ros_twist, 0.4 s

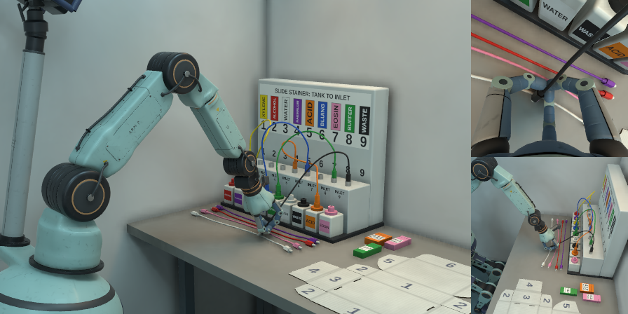R 588 14 26, 49 0 -87, -6 -100 -3, 1, tips 0 -14 132, 4 -1 134, -7 3 134. Base. Camera -595 -1218 610, 63 75 -21, 76 -65 0

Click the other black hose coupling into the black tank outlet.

twist: {linear: {x: 0.017, y: -0.015, z: 0.155}, angular: {x: 0.03, y: -0.52, z: 0.06}}
gripper: {position: 0.006}
thumb: {thumb_x: 0.000, thumb_y: 0.015, thumb_z: -0.010}
index: {index_x: -0.019, index_y: -0.011, index_z: -0.021}
middle: {middle_x: 0.019, middle_y: -0.010, middle_z: -0.021}
cmd_vel: {linear: {x: 0.000, y: 0.000}, angular: {z: 0.000}}
